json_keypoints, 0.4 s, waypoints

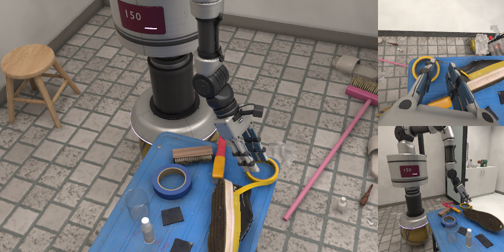R 371 407 97, 14 51 -85, 97 -26 0, 34. Camera 1115 563 986, -64 -29 -71, -37 93 -5
{"arm": {"points": [353.9, 345.5, 198.4, 344.5, 413.8, 96.6, 396.6, 399.8, 96.7]}}

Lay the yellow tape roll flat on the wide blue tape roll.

{"arm": {"points": [353.8, 358.1, 138.8, 344.6, 426.6, 37.1, 396.8, 412.4, 37.2]}}
